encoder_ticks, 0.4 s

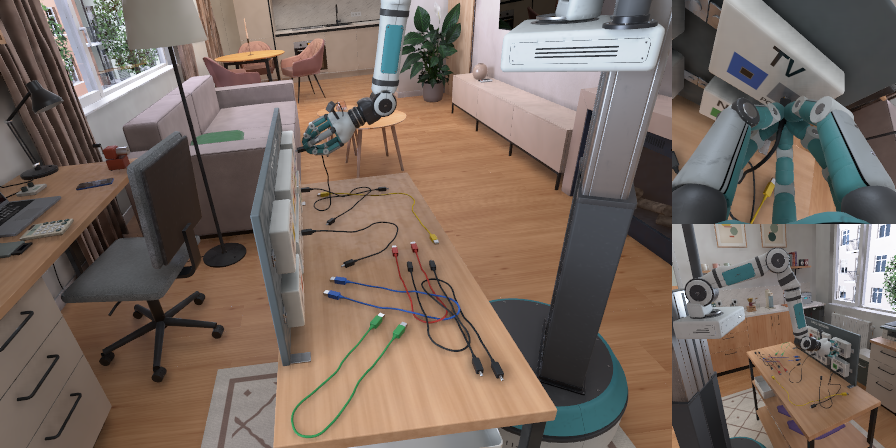R joints -13 66 105 -21 -57 112, 686 227 1028, 77 49 -41, 41 -87 -28, 8, tips 0 -12 147, 12 -4 145, 6 9 146, -7 12 146, -13 -4 146. Torso joints 943. Base. Camera 21 1221 1410, 45 -75 -48, -88 -47 -9
1897,2796,3238,1807,1404,3318,8,0,-12,147,12,-4,145,6,9,146,-7,12,146,-13,-4,146,943,0,0,2048

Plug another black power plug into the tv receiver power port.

1892,2796,3226,1810,1414,3321,0,0,-9,145,10,-3,144,4,5,144,-6,7,144,-8,-3,144,943,0,0,2048
